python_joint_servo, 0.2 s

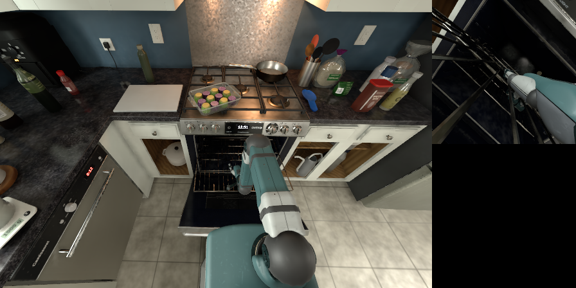R joints -3 85 102 -64 0, 576 39 557, 35 2 -94, 94 4 35, 0, tips 55 100 78, 23 47 57, 6 47 58. Torso joints 592. Base. Head 0 50. Camera 18 173 1539, 64 0 -77, 0 -100 0
arm.servo_j([-0.046, 1.479, 1.778, -1.122, 0.007])
arm.gripper.move(0.000)
arm.move_thumb(0.055, 0.100, 0.078)
arm.move_index(0.023, 0.047, 0.057)
arm.move_middle(0.006, 0.047, 0.058)
torso.move(0.592)
base.move(0.000, 0.000, 0.000)
head.move(0.002, 0.873)

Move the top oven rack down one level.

arm.servo_j([-0.042, 1.491, 1.865, -1.246, 0.004])
arm.move_thumb(0.062, 0.097, 0.080)
arm.move_index(0.023, 0.049, 0.055)
arm.move_middle(0.006, 0.049, 0.054)
